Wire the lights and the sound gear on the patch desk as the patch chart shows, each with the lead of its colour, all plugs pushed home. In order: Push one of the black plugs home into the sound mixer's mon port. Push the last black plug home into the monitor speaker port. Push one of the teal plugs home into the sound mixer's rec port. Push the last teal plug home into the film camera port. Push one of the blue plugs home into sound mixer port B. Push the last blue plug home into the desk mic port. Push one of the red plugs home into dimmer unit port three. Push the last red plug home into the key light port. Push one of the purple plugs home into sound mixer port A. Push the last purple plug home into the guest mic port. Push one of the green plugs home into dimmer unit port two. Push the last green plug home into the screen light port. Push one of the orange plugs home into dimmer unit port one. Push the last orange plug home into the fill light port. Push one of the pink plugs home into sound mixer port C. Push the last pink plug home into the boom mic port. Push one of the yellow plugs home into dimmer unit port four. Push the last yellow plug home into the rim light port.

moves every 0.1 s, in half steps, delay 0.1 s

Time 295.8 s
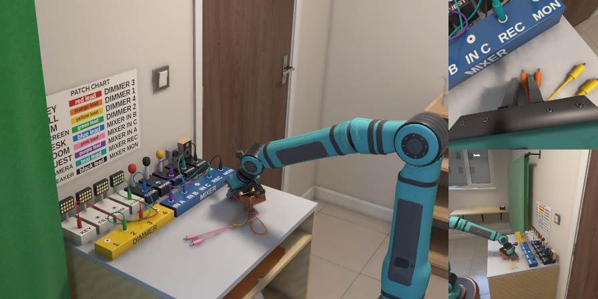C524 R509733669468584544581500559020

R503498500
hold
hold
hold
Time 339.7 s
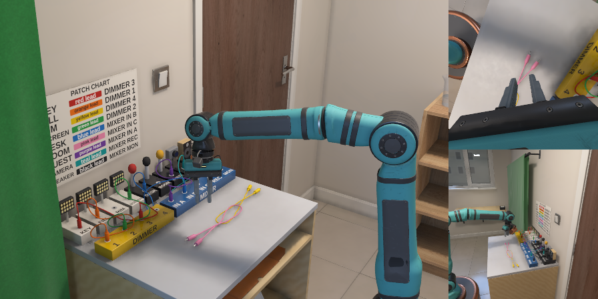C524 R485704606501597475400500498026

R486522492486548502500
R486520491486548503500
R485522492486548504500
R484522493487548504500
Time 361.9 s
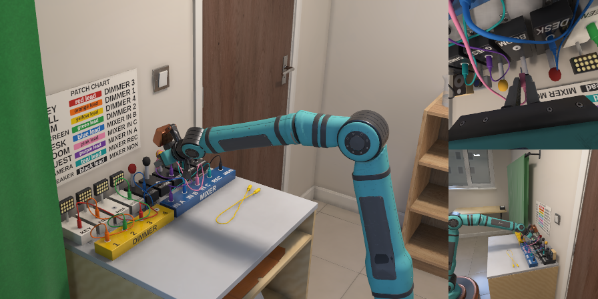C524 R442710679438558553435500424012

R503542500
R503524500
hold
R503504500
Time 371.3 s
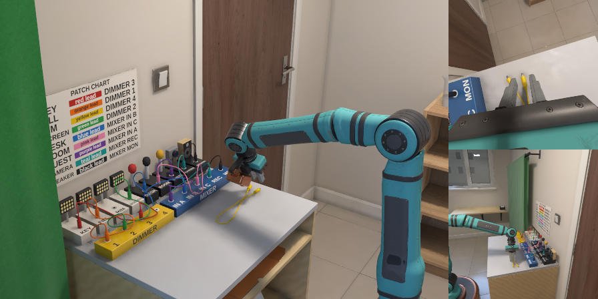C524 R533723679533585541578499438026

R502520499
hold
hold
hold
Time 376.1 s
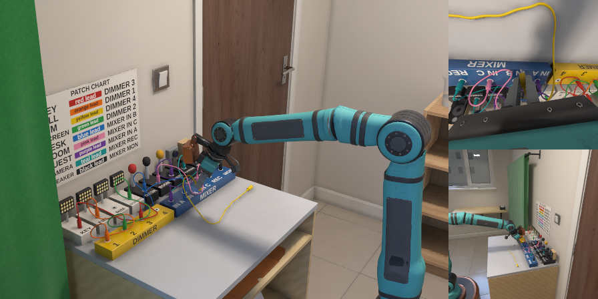C524 R477713648457589515467500406012

R440492467513542527500
R439492466514542527500
R439492466516542526500
R439490464517540525500
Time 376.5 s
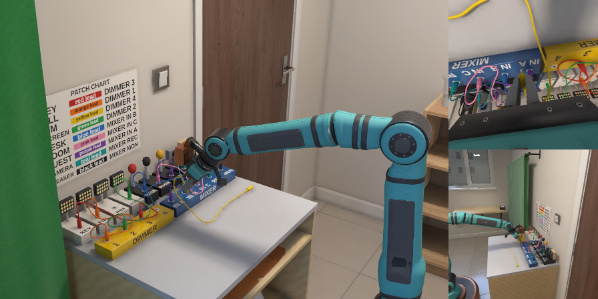C524 R467712643450580532446500416012

R439490464519540524500
R439492466520540523500
R437492467521542521500
R438494468522540520500
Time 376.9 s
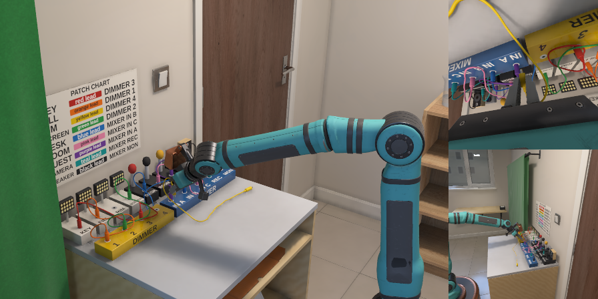C524 R457711637450570551429500430012

R444502470522538518500
R452512473520532516500
R466526482514524511500
R481534489510514507500
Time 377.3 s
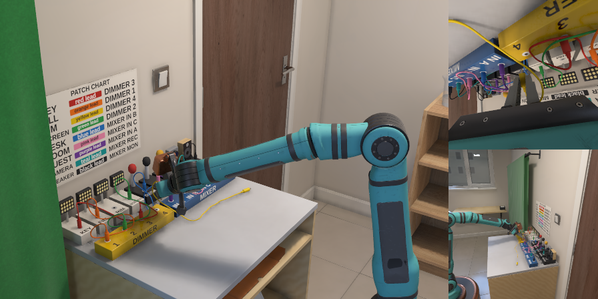C524 R448712633456559568416500446012

R493528496505508503500
R499520497
hold
R503502499
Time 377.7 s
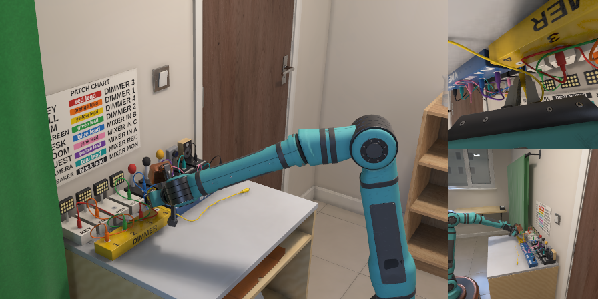C524 R446717632459556572413500450012

hold
hold
R503502499503500502500
R503508499507500504500
R503512499
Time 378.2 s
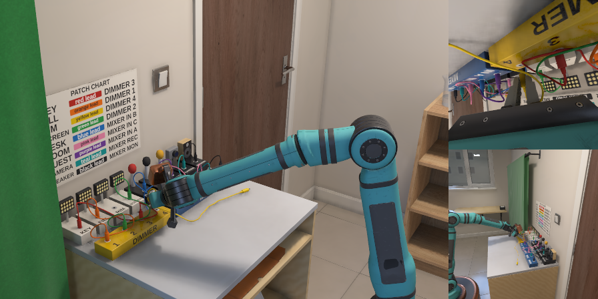C524 R446718632458555573413500450012

R503512499
R503510499
R503508499
hold
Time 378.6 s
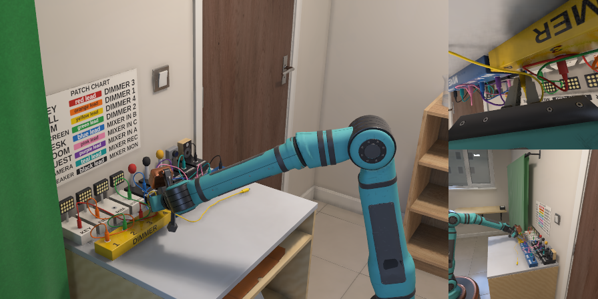C524 R446720632458552574413500450012

R502504501
hold
hold
R502508501
R503516499
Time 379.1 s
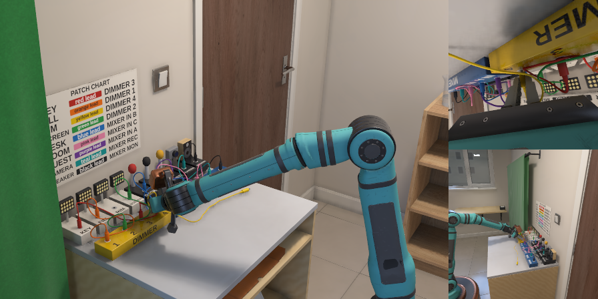C524 R446720632458552574413500450012

R503522499
R503526499
R502526501
hold
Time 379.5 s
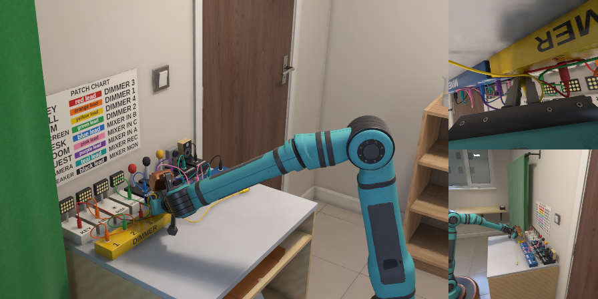C524 R446722632457551575413500450012

R503520499497500498500
hold
hold
hold
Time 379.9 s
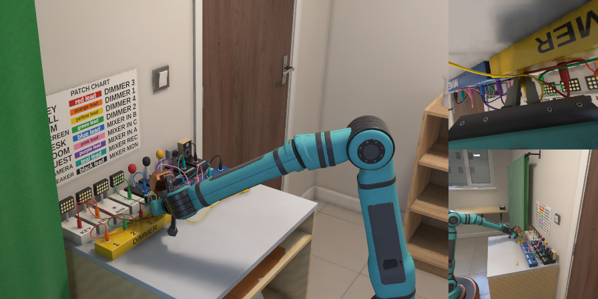C524 R446722632457550575413500450012

hold
R503506499
R503498499
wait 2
R503498499
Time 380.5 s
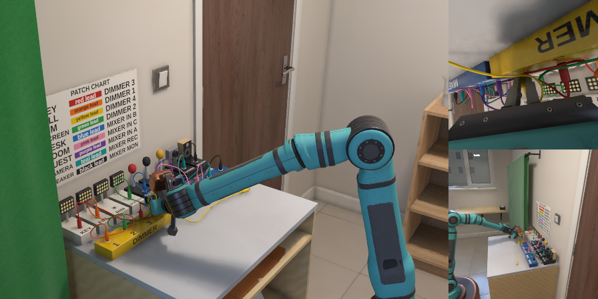C524 R446722632457552574413500450012

hold
hold
R503498499498500499514
hold
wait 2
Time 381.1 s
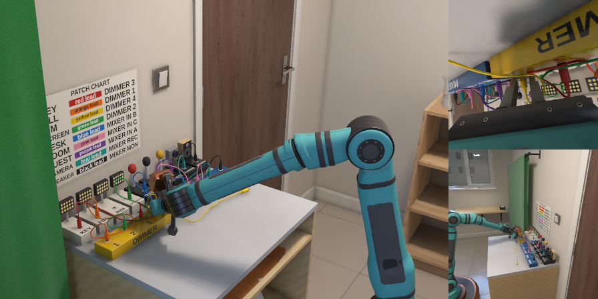C524 R446722631458553574413500450026

hold
hold
R517462475498500499500
R532426456493500496500
R550394462484496491500
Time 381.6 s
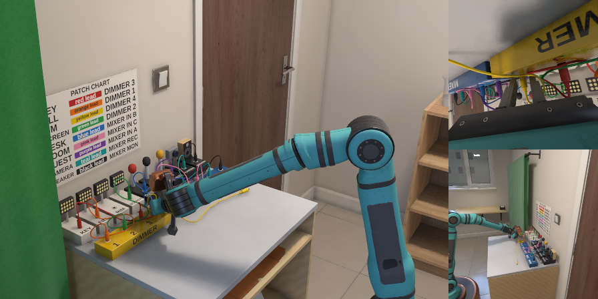C524 R447721630458553574413500450026

R562390489474494485500
R579410523467488481500
R600430543464484479500
R618450553464480478500
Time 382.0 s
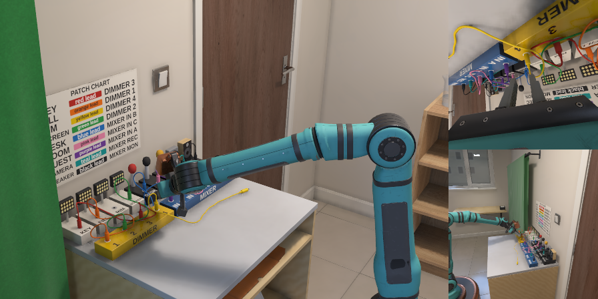C524 R457705629460566564415500447026

R627460558466480476500
R628466561466480475500
R629468561467480474500
R629468561468480473500
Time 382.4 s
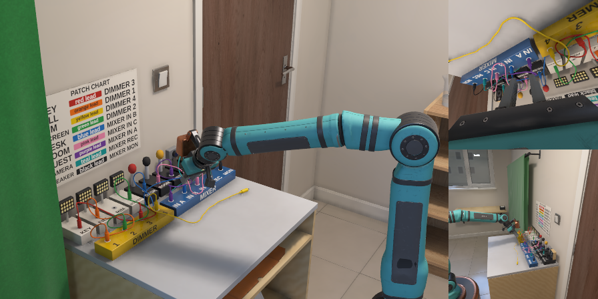C524 R476699638464581546421500438026

R630468562469478472500
R634468562469478471500
R633468565470478470500
R635468565470480468500
